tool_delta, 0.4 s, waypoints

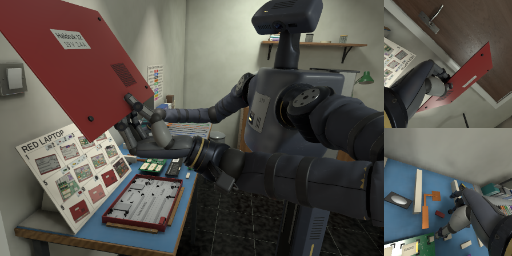R -240 473 1156, -1 100 -1, -77 0 64, 72, tips 15 -12 123, 15 106 123, 6 43 74, -10 40 66, -21 39 60. L -106 79 393, -50 -86 9, 86 -50 6, 0, tips 15 -41 124, 20 -53 124, 5 -51 125, -12 -49 117, -28 -53 108. Base. Camera 522, 1 29 96, 100 -4 0

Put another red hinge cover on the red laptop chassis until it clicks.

R500500496500500478475t500517499i500482497m500500499r499500500l500500500 L500500500500500500500t500461476i500521489m500513492r500501499 B500500500
